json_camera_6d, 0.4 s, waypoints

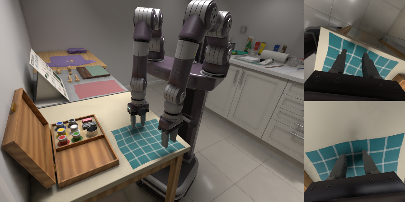R -72 118 850, -5 88 47, 87 -19 45, 42. L 72 170 697, -4 88 48, -72 30 -62, 42. Base. Camera 532, 6 -88 -47
{"right": {"position": [-0.072, 0.118, 0.850], "rotation": [-0.485, -0.431, 0.761, 0.873, -0.186, 0.452], "gripper": 0.042}, "left": {"position": [0.072, 0.170, 0.697], "rotation": [0.690, 0.372, -0.621, -0.723, 0.301, -0.622], "gripper": 0.042}, "base": [0.000, 0.000, 0.000]}

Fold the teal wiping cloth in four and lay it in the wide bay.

{"right": {"position": [-0.072, 0.119, 0.850], "rotation": [-0.485, -0.431, 0.761, 0.873, -0.186, 0.451], "gripper": 0.042}, "left": {"position": [0.029, 0.193, 0.707], "rotation": [0.488, 0.435, -0.757, -0.871, 0.189, -0.453], "gripper": 0.042}, "base": [0.000, 0.000, 0.000]}
